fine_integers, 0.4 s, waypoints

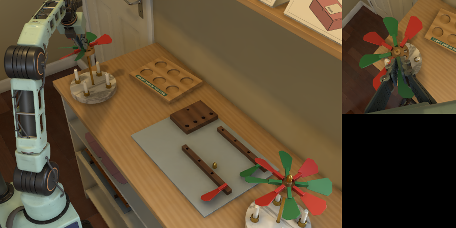R 415 456 1113, 31 35 -88, 79 -61 3, 9. Base. Camera -91 -937 2019, 41 62 -67, 83 -56 -2
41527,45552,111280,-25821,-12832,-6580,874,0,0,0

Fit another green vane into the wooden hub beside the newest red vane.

41525,45444,110193,-25819,-12840,-6593,0,-14,-3,1
